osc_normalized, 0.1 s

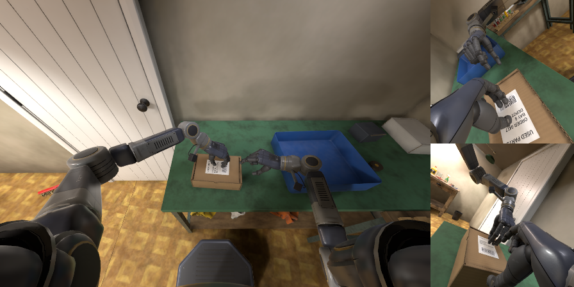R 440 -145 144, 12 65 -75, 28 70 65, 51, tips 15 -3 122, 15 83 125, 6 44 75, -10 40 66, -21 39 59. L 475 -19 114, -1 -3 -100, 8 100 -3, 22, tips 15 -27 125, 24 -63 125, 6 -64 125, -10 -40 66, -22 -39 60. Base. Head 0 50. Camera 110 -2 702, 64 0 -77, 0 -100 0

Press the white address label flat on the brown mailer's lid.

[-0.048, -0.076, 0.034, -0.114, 0.044, -0.088, 0.20, -0.003, 0.009, 0.004, 0.000, 0.000, 0.000, 0.000, 0.000, 0.000, 0.000, 0.000, 0.000, 0.000, 0.000, 0.000, -0.003, -0.027, -0.029, 0.000, 0.000, 0.000, 0.60, 0.001, -0.007, -0.005, 0.000, 0.000, 0.000, 0.000, 0.000, 0.000, 0.000, 0.000, 0.000, 0.000, 0.000, 0.000, 0.000, 0.000, 0.000, 0.000, 0.000]
